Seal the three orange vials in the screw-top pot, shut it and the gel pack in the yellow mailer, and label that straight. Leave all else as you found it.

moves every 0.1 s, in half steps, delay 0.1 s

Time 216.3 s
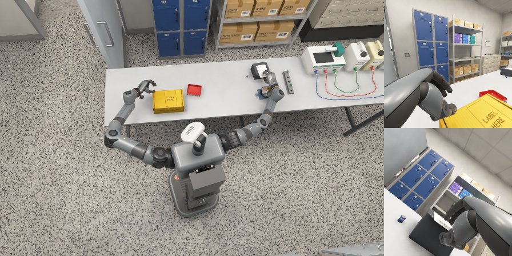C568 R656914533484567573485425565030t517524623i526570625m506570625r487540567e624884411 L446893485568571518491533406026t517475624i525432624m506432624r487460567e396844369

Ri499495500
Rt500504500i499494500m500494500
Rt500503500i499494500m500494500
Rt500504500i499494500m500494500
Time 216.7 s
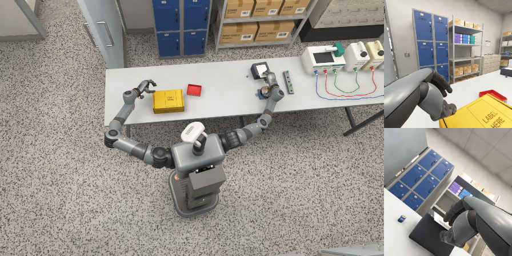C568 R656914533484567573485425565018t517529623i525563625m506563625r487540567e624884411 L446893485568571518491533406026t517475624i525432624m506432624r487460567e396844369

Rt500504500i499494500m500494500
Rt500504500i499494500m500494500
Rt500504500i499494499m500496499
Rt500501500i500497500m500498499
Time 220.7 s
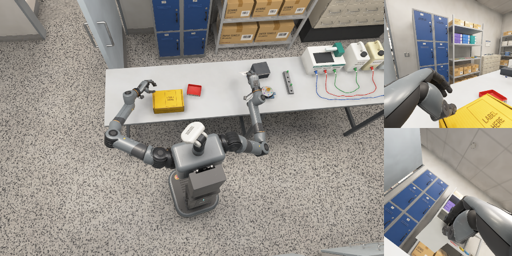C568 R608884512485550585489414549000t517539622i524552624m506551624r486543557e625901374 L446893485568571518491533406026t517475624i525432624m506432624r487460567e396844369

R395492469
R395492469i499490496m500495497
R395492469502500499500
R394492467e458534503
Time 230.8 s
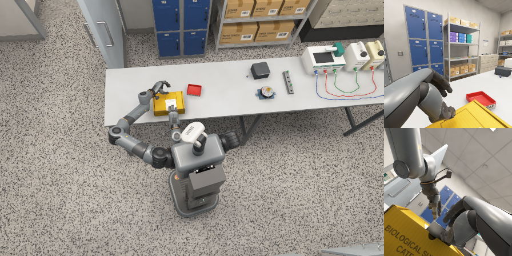C568 R475904449491550586492413549017t517528623i525562625m506562625r487540567e569921398 L469897486568571518490533406030t513478624i525432624m506432624r487460567e399850375

L418478479
Rt501499501 L431486481500498500500t501499500
Rt501500501 L448488487
Rt500502501 L472494493
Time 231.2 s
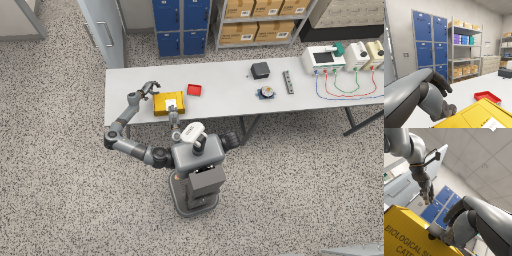C568 R475904449491550586492413549019t517527623i525562625m506562625r487540567e569921398 L451891482569570519492534406027t517475624i525432624m506432624r487460567e395843365

Rt500504500
Rt499504500
hold
hold
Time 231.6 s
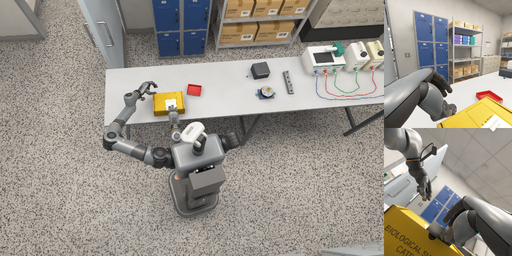C568 R475904449491550586492413549016t517530624i525562625m506562625r487540567e569921398 L448891481569570519492534406027t517475624i525432624m506432624r487460567e395843365

R500500500
Rt500504500i500496500m500497500 L503504497
Rt500506500i499494500m500495500 L514518486
Rt500506500m500495500 L527532475498500501500
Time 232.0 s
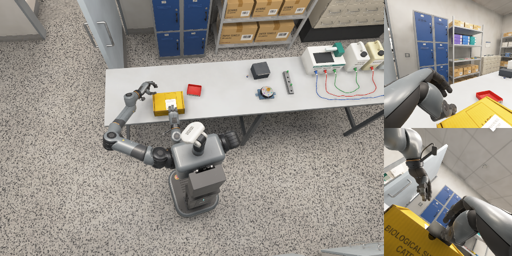C568 R475904449491550586492413549011t516532624i525560625m506560625r487540567e569921398 L449892481568570519492534406027t517475624i525432624m506432624r487460567e395844364

Rt500506500i499494500m500495500 L537542467
Rt500506500i499494500m500495500 L538544465
Rt500506500m500495500 L529540470
Rt501505498i500497498m500498499 L522534479
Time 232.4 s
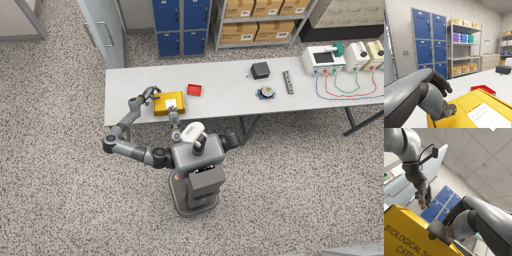C568 R475904449491550586492413549000t516538625i524555626m506555625r487540567e569921398 L456900474568570519492533406027t517475624i525432624m506432624r487460567e394850360

Rt501511495i500494497m500496497r500500498 L515528488
Rt502517493i499492496m500494496r500500497 L507522495
L504518499
R500498500m500494497r500500497 L501516497499502503500
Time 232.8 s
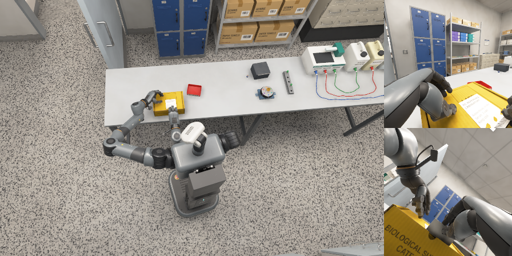C568 R475904449491550586492413550000t516539624i524553625m506554624r487540564e569921398 L458906472569570519492533406026t518474623i525432624m506432624r487460567e393855359

R499496509r500500497 L502514499
R498496518i499492497 L503512503500500500500t498503501
R498492522r500500497 Lt497504501
R497486520m500493497 Lt496504501
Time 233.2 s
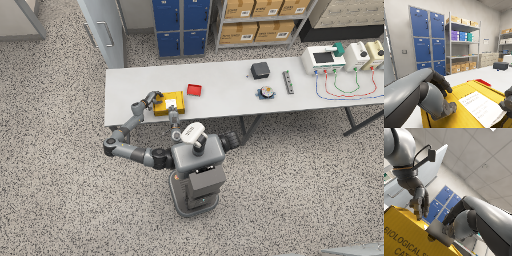C568 R475903450491550586492413549000t516540623i524554625m506554624r487540561e569921399 L458906471568571519491533406023t519471623i525432624m506432624r487460567e394855360

R497480520r500501497 Lt495505501
R498476522 Lt495506501
R498474524t503510497i500494498m500497499e492492518 Lt495507501
R498476522t501507498i500497499m500499500r500501500 Lt495507501
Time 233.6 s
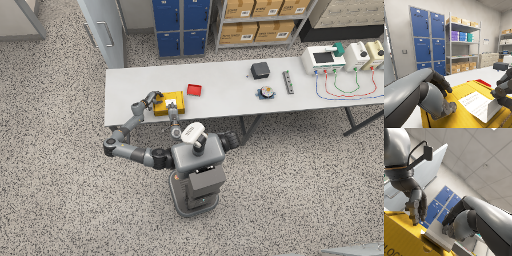C568 R474898454491550586492413550000t516540624i524552624m506551623r487541558e567920401 L458906471568571519491533406023t519471623i525432624m506432624r487460567e394855360

R499486513r500500502 Lt494508501
Ri500496499 L501512502
R501500502t501506498m500499499r500500502 Lt493508501
Rt501507498m500498499 L501512502t493509501
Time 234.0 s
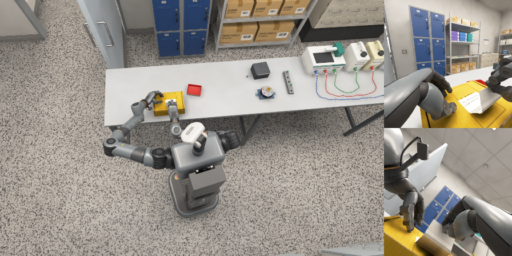C568 R474896456491550586492413549000t516542623i524553625m506552624r487541559e567919402 L458906471568571519491533406024t518472623i525432624m506432624r487460567e394854360

Rt502508497i500495498
Rt502509497m500497499 Lt493509501
Rt502510497i500494498r500500499 Lt493510501
R500500500t502511496m500496498
Rt502512496i499493498r500500498 Lt493510501
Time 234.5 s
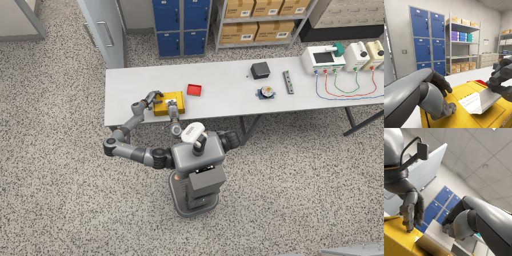C568 R474896456491550586492413549000t516543623i524552625m506551624r487542560e567919402 L459906471568570519491533406024t517473623i525432624m506432624r487460567e394854360

Rt502513495i499492497m500495498r500501498 Lt493510501
Rt502514495 Lt493511501
Ri499491496r500501498
R499504503t502512495i500494497m500497498r500500499 Lt493511501
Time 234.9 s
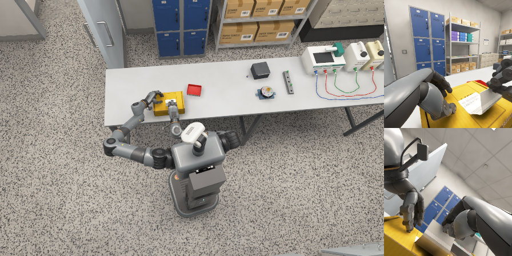C568 R475896456491550586492413549000t516543623i524552625m506551624r486543558e567919402 L459906471568570519491533406025t517473623i525432624m506432624r487460567e394854360

R498508501t502501498i500502499m500504499r500499503
R499512496t501489500i501511500m500512500r500500506 Lt493512501
R500514494t501484501i501513501m500515501r500498509
R502520493i501511501
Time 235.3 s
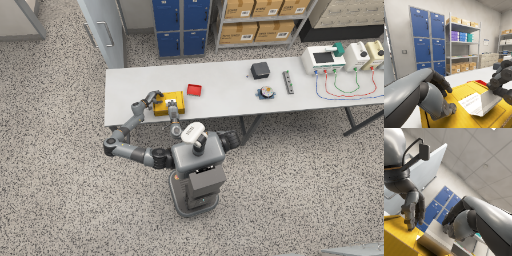C568 R474897455491550586492413549002t517539622i524557624m506557623r487542561e567920401 L459906471568570519491533406025t517473624i525432624m506432624r487460567e394854360

R500526489m500506501
R499528485 Lt493513501
R501530485
R503530484
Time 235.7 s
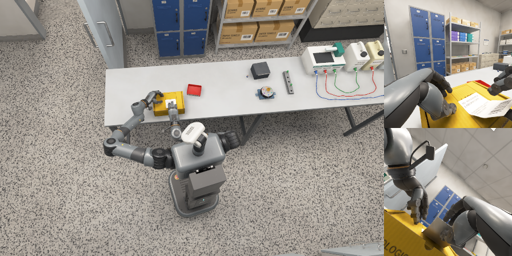C568 R475902452491550586492413549022t517528624i525566625m506566624r487540566e569921399 L459906472568570519491533406025t517473624i525432624m506432624r487460567e394854360

R501526485
R500518489
Lt493513500
hold
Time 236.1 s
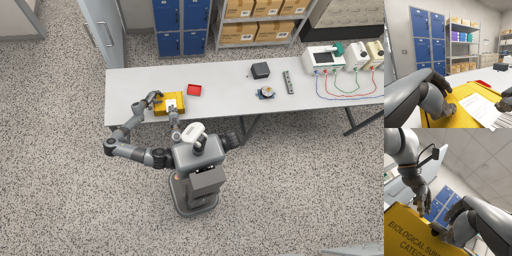C568 R475907449491550586492413549022t517527624i525566625m506566624r487540566e570921398 L459906472568570519491533406025t517474624i525432624m506432624r487460567e394854360

R499502503 Lt493514500
hold
Rt500506500i499493499m500495500
R500500500
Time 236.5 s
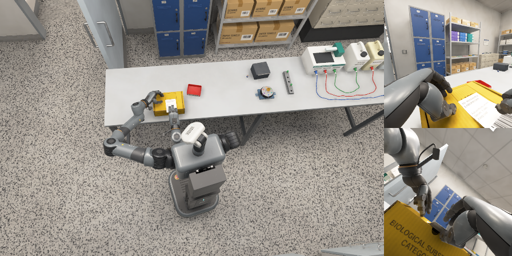C568 R475907449491550586492413549022t517527624i525566625m506566624r487540566e570921398 L459906472568570519491533406026t517474623i525432624m506432624r487460567e394854360

R501500497 Lt492514501
Rt500505500i500495500m500495500
Rt500504500m500495500
Rt500504500i500496500m500495500
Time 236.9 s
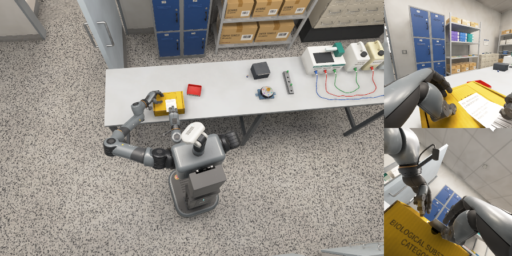C568 R476907449491550586492413549008t517534624i524558625m506560625r487540566e570921397 L459906472568570519491533406026t517474623i525432624m506432624r487460567e394854360

Rt500505500i500495500m500495500
Rt500505500i500495500m500495500 Lt493514501
Rt500505500m500495500
Rt500502499i500499499m500500499
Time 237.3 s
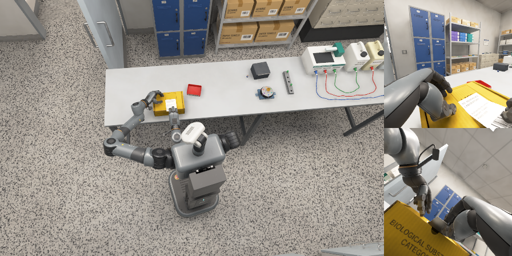C568 R476907449491550586492413549000t517538624i524554625m506554625r487540566e570921397 L459906472568570519491533406026t517474623i525432624m506432624r487460567e394854360

R499502503t501506497i500497498m500499498r500500499
Rt501510496i500495498m500497497r500500497
R498492507m500496498 Lt493513501
R497478514r500500497
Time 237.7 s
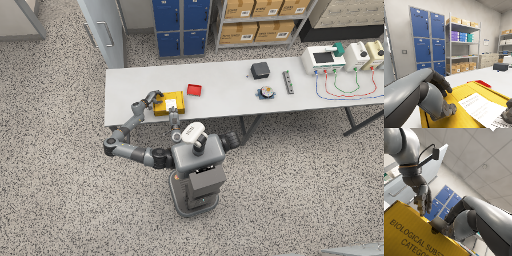C568 R476907449491550586492413549000t517540623i524553625m506554624r487540565e570921398 L459906472568570519492533406026t517474623i525432624m506432624r487460567e394854360

R497470520r500500497
R496468525
R496470525r500500497
R497472520i500495498r500500497e491494516
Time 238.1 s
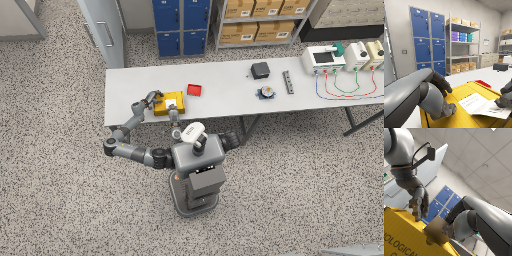C568 R475901453491550586492414550000t517540623i524553625m506554624r487540561e568920400 L459906472569570519492533406026t517474624i525432624m506432624r487460567e394854360

R497472516t501509497e491494516
R497472516m500496499r500501497e492494512
R496470518e489494510
R496468518e490494512
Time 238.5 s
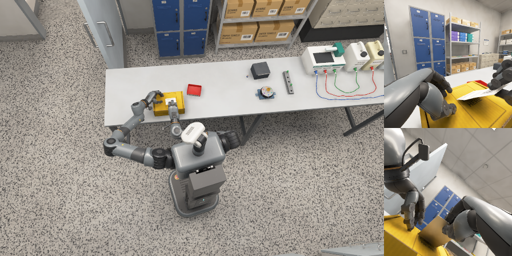C568 R475895456491550586492413549000t517540623i524553625m506553624r487541558e567919402 L459906472568570519492533406026t517474624i525432624m506432624r487460567e394854360

R497468520i500494498r500501499
R496466525
R496472529
R494482534
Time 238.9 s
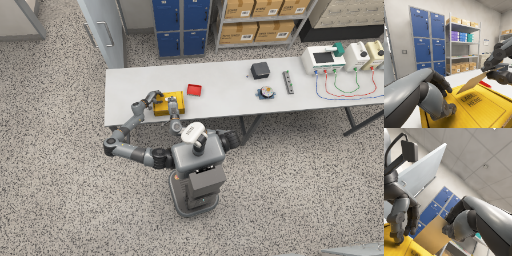C568 R474888460491550586492413550000t517540623i524553625m506553624r487542557e564918405 L459906472568570519492533406026t517474624i525432624m506432624r487460567e394854360

R495492527
hold
hold
hold
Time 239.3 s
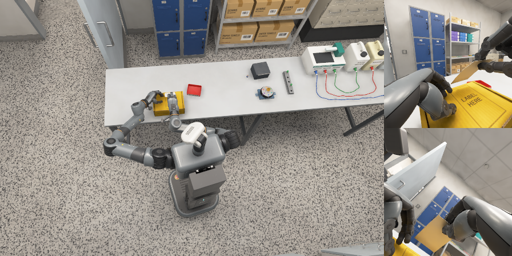C568 R474885465491550586492413550000t517540623i524553625m506553624r487542557e563917407 L459906472568570519491533406026t517474624i525432624m506432624r487460567e394854360

Lt494514500
hold
R498508507500502500500 L498506501
R499518513499504498500 L498492501
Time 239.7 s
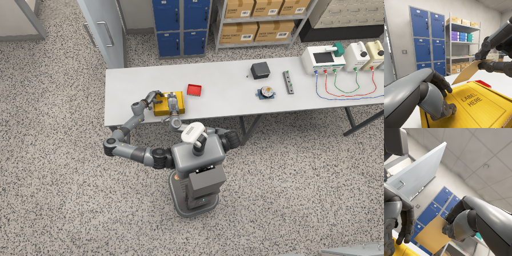C568 R474885465491550586492413549000t517540623i524553625m506553624r487542557e563917407 L459906472568570519491533406026t517474623i525432624m506432624r487460567e394854360

R497524516501504497500 L498480505500506500500
R499524513501504497500 L497468514500516500500t496507500
R500520511499504498500 L498468522500522500500t502496500
R502514506 L499478526500526500500t505489500
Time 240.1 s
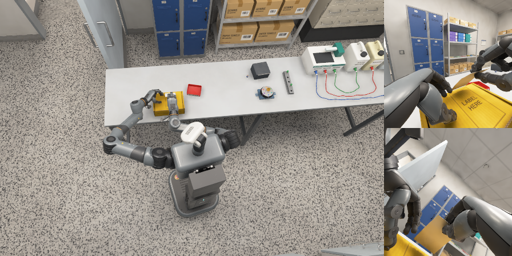C568 R473890468495550587493413549000t517540623i524553625m506553624r487542557e563917407 L458901473569571513484533407039t511487624i525432624m506432624r487460567e395847365

R501512502 L501488525500528500500t505489500
R499512498 L501494525500528500500
R500512496 L502496523499526498500t502496500
R502512493 L504498522500524500500
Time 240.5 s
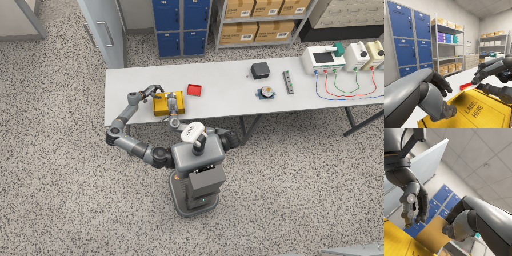C568 R473893468495550586493414550000t517540623i524553625m506553624r487542557e563917406 L458899478571571499465533412028t516476624i525432624m506432624r487460567e400846377

R503518486 L506498521500518500500
R503522480 L509498520500512500500
R502528478 L523502515500508500500
R502532478 L539502513
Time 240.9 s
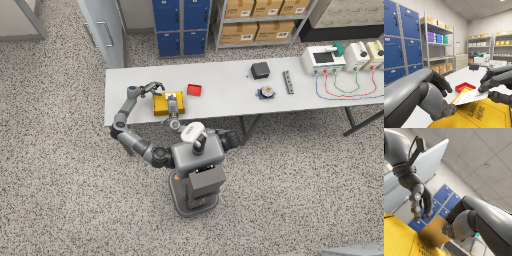C568 R474897465495550586493414550000t517540623i524553625m506553624r487542557e565919404 L460899482570571490455533417026t517475624i525432624m506432624r487460567e405847385

R504532482 L557506511
R503526486e509502497 L569510509
R500522489 L562518505
R500518494 L543524501
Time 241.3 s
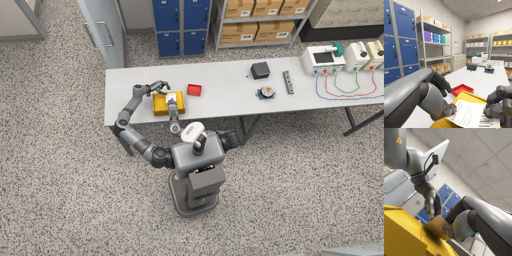C568 R474903461495550587493413549000t517540623i524553625m506553624r487542557e567919403 L473900484570571489454533418026t517475624i525432624m506432624r487460567e407849389

R499512496 L523518500
R499504498 L508508499
hold
hold
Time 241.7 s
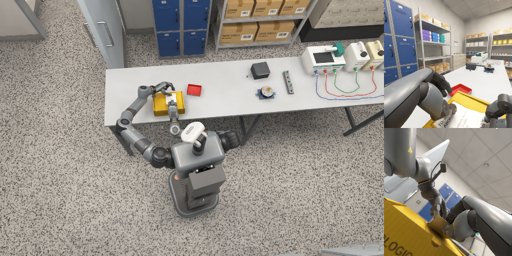C568 R474905461495550586493413550000t517540623i524553625m506553624r487542557e567919402 L477903484570571489454533418026t517475624i525432624m506432624r487460567e408851389

hold
hold
hold
R501498497
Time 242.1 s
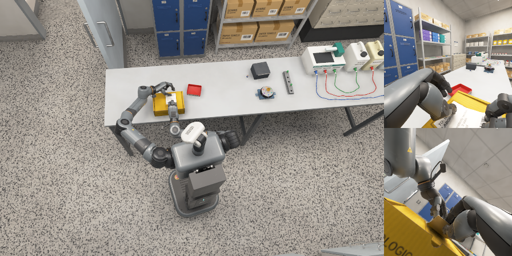C568 R474905461495550586493414550000t517540623i524553625m506553624r487542557e567919402 L477903484570571489454533417026t517475624i525432624m506432624r487460567e408851389

hold
R501498497
hold
hold
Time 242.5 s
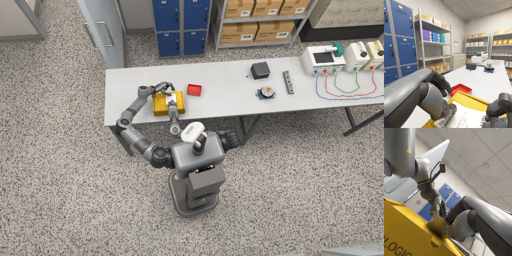C568 R474905461495550586493414550000t517540623i524553625m506553624r487542557e567920402 L477903484570571489454533417026t517475624i525432624m506432624r487460567e408851389

L500508500
L500516500
L500522500
L500524500
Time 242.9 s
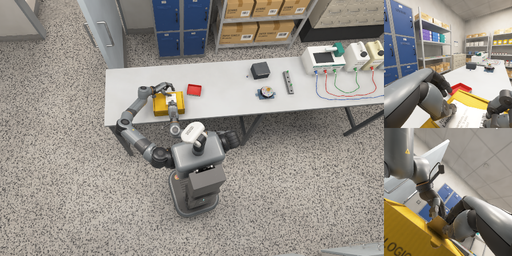C568 R474905461495550586493414550000t517540623i524553625m506553624r487542557e567920402 L477905484570571489454533417026t517474624i525432624m506432624r487460567e408852390

Lt498501500
Rt502506498i500495498m500498498 L504518499
R499496503t501502499i500498499m500499499 Lt494505501
R499490503t500499500i500501500m500501500 L503514501t493506501
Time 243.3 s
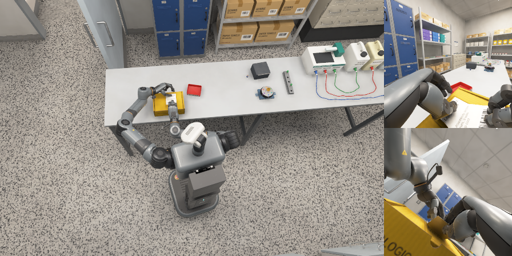C568 R475905460495550587493413550000t517540623i524553625m506553624r487542557e567919402 L477907484570570489454533417022t521470623i525432624m506432624r487460567e409853390

R498488505t500499500i500502500 Lt492507501
R496486508t500499500i500503500m500503500 Lt492508501
R498484511t500498500i500503500m500503500 Lt491509501
R497484516t500495499i501507500m500507500r500499502 Lt490510501
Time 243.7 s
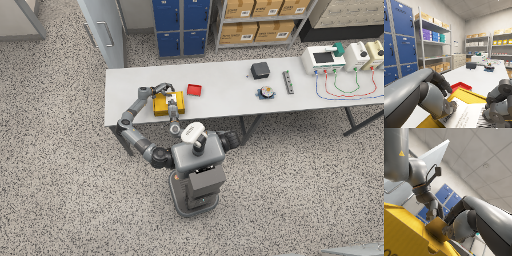C568 R474902462495550586493414550001t516537624i524555624m506555624r487542557e566919403 L477906484570570489454533417022t520470623i525432624m506432624r487460567e409853390

R496484518t500488499i501512500m500511500r500499505 Lt490510501
R497484520t500487499r500498506 Lt490511501
R498486522t501488500m500507501r500499506 Lt489511501
R498490522t501492500r500499505 Lt489512501
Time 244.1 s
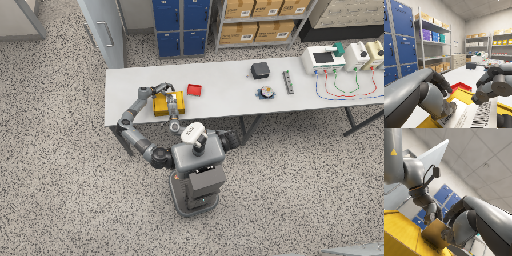C568 R474899464495550587493413550020t516528623i525565624m506564624r487541561e565918404 L477906484570570489454533417023t519471623i525432624m506432624r487460567e409853390

R497494516r500500504
Lt489513501
Rt500500501 Lt489513501
Rt500501501
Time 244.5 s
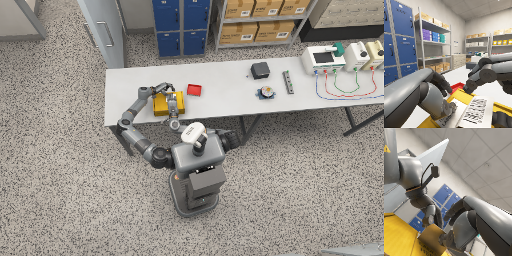C568 R474897467495550586493413550030t517520623i525567624m506567625r487540566e564918405 L477906484570570489454533417024t518472623i525432624m506432624r487460567e409853390

R498502505t500503501 Lt489514501
Rt500504500
Rt500504500 Lt489515500
Rt500503500
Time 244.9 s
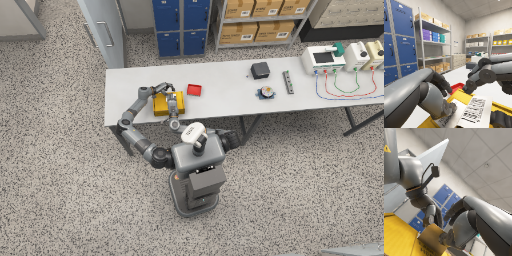C568 R474897467495550587493413550028t517523624i525567624m506567625r487540566e564918405 L477906484570570489454533417024t518472624i525432624m506432624r487460567e409853390

R498502505t500503500 Lt488515500
R496504508 Lt488515500
Lt488516500
hold
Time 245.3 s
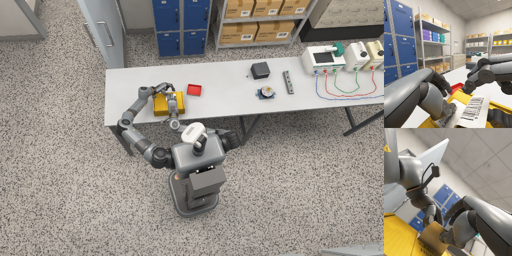C568 R474897468495550587493413550025t517526624i525567624m506567625r487540566e564918406 L477906484570570489454533417025t517473623i525432624m506432624r487460567e409853390

hold
R497496503 Lt488516500
R497490503
R499490503 Lt488517500
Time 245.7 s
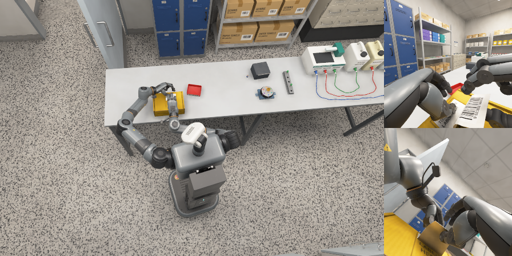C568 R473896468495550587493413550024t517526624i525567624m506567625r487540566e564918406 L478906484571570489454533417025t517473623i525432624m506432624r487460567e409853390

R499492503
R499488503t500501500
R498486501 Lt488517500
R497490499 Lt488517500
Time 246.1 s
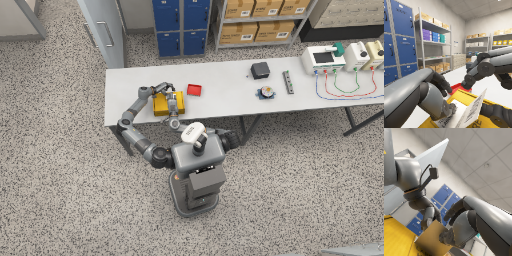C568 R474894468495550586493414550029t517522625i525567624m506567625r487540566e563917406 L478905484571570489454533417025t517474623i525432624m506432624r487460567e409853390

Rt500506499
Rt500507498 Lt488518500
Rt499508498
Rt499509498
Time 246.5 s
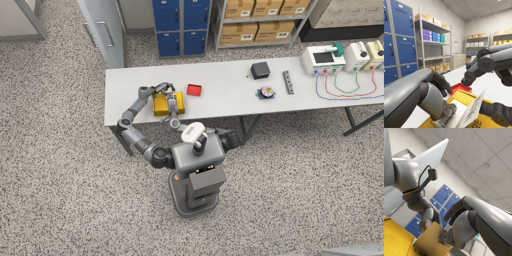C568 R474893468495550586493414550029t517521624i525567624m506567625r487540566e563917406 L478905484571570489454533417026t517474623i525432624m506432624r487460567e409852390

Rt499509498
R499492496t500510498
R499490496
R498486494t500510498 Lt488517500
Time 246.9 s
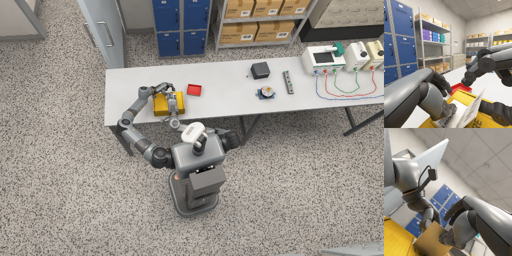C568 R474893468495550586493414550028t517522624i525567624m506567625r487540566e563917406 L478905484571570489454533417026t517474623i525432624m506432624r487460567e409852390

R497484492t500511497
hold
R498492494t500512497
Rt500509498
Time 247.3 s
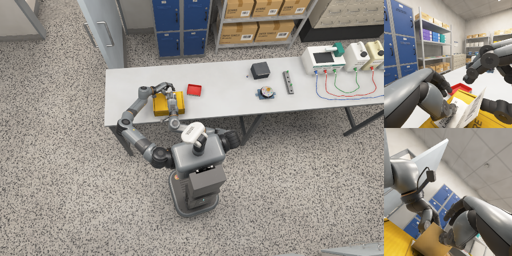C568 R474891467495550587493413549023t516528623i525567624m506567625r487540566e563917406 L477905484571570489455533417027t517475623i525432624m506432624r487460567e409852390

Rt500498501 Lt488516500
Rt500494502
Lt489516500
hold
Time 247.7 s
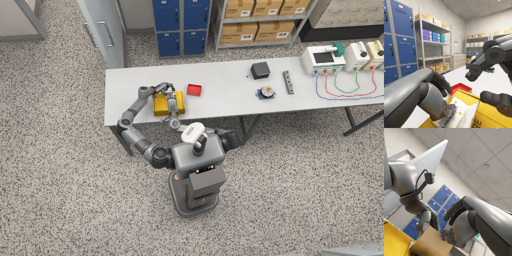C568 R474891466495550587493413550022t516529623i525567624m506567625r487540566e563917406 L477905484571570489454533417026t516474623i525432624m506432624r487460567e409852390

R498504505
hold
Lt490516500
hold
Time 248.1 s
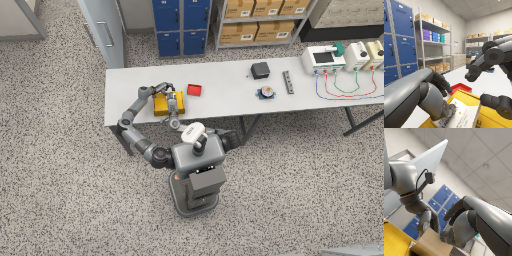C568 R474891466495550586493413550024t516527623i525567624m506567625r487540566e563917406 L477905484570570489454533417026t516474623i525432624m506432624r487460567e409852390

Lt490515500
R498502501
R499500496
R500500489
